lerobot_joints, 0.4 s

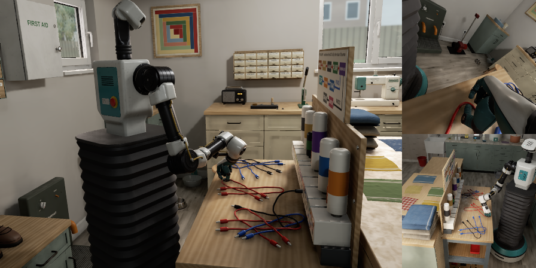R joints -3 17 104 49 -83 -61, 363 -217 -1, -1 0 -100, 40 91 0, 6, tips 18 32 105, 18 62 107, 6 43 74, -10 40 66, -22 39 59. Torso joints 425. Base. Camera -872 -1173 593, 73 65 -22, 66 -75 -4
{"j1.pos": -2.9, "j2.pos": 17.0, "j3.pos": 104.3, "j4.pos": 49.4, "j5.pos": -82.9, "j6.pos": -60.8, "grip.pos": 6, "thumb_x.pos": 17.7, "thumb_y.pos": 32.1, "thumb_z.pos": 105.5, "index_x.pos": 18.3, "index_y.pos": 62.0, "index_z.pos": 106.5, "middle_x.pos": 6.2, "middle_y.pos": 43.3, "middle_z.pos": 73.8, "ring_x.pos": -10.0, "ring_y.pos": 40.1, "ring_z.pos": 65.8, "little_x.pos": -21.5, "little_y.pos": 39.2, "little_z.pos": 59.3, "t1.pos": 425.0, "forward.pos": 0.0, "left.pos": 0.0, "turn_left.pos": 0.0}

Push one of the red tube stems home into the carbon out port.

{"j1.pos": -2.9, "j2.pos": 16.7, "j3.pos": 103.6, "j4.pos": 49.0, "j5.pos": -82.3, "j6.pos": -61.5, "grip.pos": 8, "thumb_x.pos": 17.5, "thumb_y.pos": 32.0, "thumb_z.pos": 106.4, "index_x.pos": 17.5, "index_y.pos": 61.8, "index_z.pos": 108.1, "middle_x.pos": 6.2, "middle_y.pos": 43.3, "middle_z.pos": 74.6, "ring_x.pos": -10.0, "ring_y.pos": 40.1, "ring_z.pos": 66.6, "little_x.pos": -21.5, "little_y.pos": 39.2, "little_z.pos": 60.0, "t1.pos": 425.0, "forward.pos": -0.1, "left.pos": -0.1, "turn_left.pos": 0.0}
